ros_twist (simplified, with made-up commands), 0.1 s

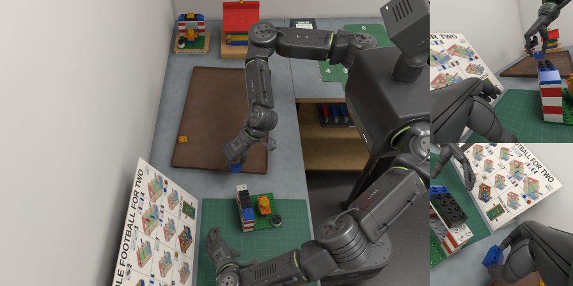R 509 -3 123, 0 0 -100, 97 26 0, 15, tips 13 20 104, 12 57 105, 6 37 54, -8 34 49, -18 33 44. L 577 228 66, -28 -51 -81, -56 78 -30, 81, tips 13 10 103, 18 -89 104, 3 -90 105, -11 -90 102, -24 -88 86. Base. Camera 626 634 1093, -5 -61 -79, -99 14 -5

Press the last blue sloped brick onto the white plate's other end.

right_twist: {linear: {x: -0.019, y: 0.157, z: 0.003}, angular: {x: 0.01, y: 0.02, z: -0.64}}
right_gripper: {position: 0.000}
right_thumb: {thumb_x: 0.000, thumb_y: 0.000, thumb_z: 0.000}
right_index: {index_x: 0.000, index_y: 0.000, index_z: 0.000}
right_middle: {middle_x: 0.000, middle_y: 0.000, middle_z: 0.000}
right_ring: {ring_x: 0.000, ring_y: 0.000, ring_z: 0.000}
right_little: {little_x: 0.000, little_y: 0.000, little_z: 0.000}
left_twist: {linear: {x: 0.001, y: 0.004, z: -0.002}, angular: {x: 0.00, y: 0.00, z: 0.00}}
left_gripper: {position: 0.081}
left_thumb: {thumb_x: 0.000, thumb_y: 0.000, thumb_z: 0.000}
left_index: {index_x: 0.000, index_y: 0.000, index_z: 0.000}
left_middle: {middle_x: 0.000, middle_y: 0.000, middle_z: 0.000}
left_ring: {ring_x: 0.000, ring_y: 0.000, ring_z: 0.000}
left_little: {little_x: 0.000, little_y: 0.000, little_z: 0.000}
cmd_vel: {linear: {x: 0.000, y: 0.000}, angular: {z: 0.00}}
